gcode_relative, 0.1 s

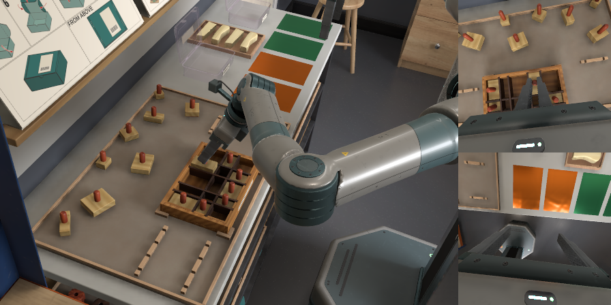R 482 -202 261, 0 0 -100, 0 -100 0, 128. L 634 314 78, 43 2 -90, 5 -100 0, 14. Base. Camera 251 1202 953, 25 -70 -66, -91 -40 8

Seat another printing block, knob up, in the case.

T2 G91 G1 X0.6 Y0.3 Z-4.6 A0.0 B0.0 C0.0 S0.0
